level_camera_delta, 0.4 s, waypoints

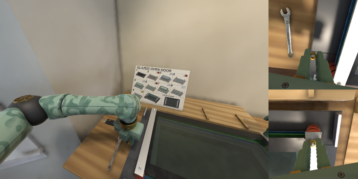R 652 401 264, 0 100 0, 99 0 -11, 12. L -21 405 234, 1 100 1, 90 -1 -43, 12. Base. Head 0 30. Camera 535, 0 50 87, 100 0 0

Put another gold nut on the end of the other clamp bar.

R501501500500500500498 L529476441500533501497 B500500500
